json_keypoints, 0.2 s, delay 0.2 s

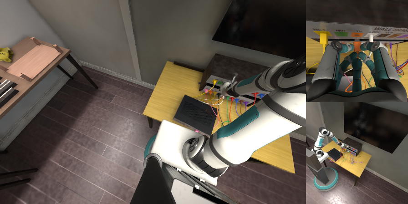R 597 -154 960, 60 -19 -78, -67 -64 -36, 22, tips 0 -26 147, 25 -8 147, 8 7 146, 12 -17 93, -5 -3 145. Base. Camera -2 209 1637, 39 16 -91, 37 -93 0
{"arm": {"points": [525.1, -131.4, 1053.7, 611.2, -140.8, 968.0, 582.7, -168.1, 952.8], "thumb": [0.0, -26.2, 146.7], "index": [25.2, -7.8, 146.9], "middle": [7.8, 6.9, 146.2], "ring": [12.2, -17.0, 93.1], "little": [-5.2, -3.0, 144.7]}, "base": [0.0, 0.0, 0.000]}

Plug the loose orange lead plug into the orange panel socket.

{"arm": {"points": [525.4, -131.5, 1053.7, 610.6, -141.8, 967.5, 583.8, -167.4, 953.3], "thumb": [0.0, -26.0, 146.7], "index": [25.3, -7.8, 146.8], "middle": [-4.7, -4.1, 136.6], "ring": [12.0, -16.7, 93.6], "little": [8.6, 5.4, 133.8]}, "base": [-0.1, 0.0, 0.000]}
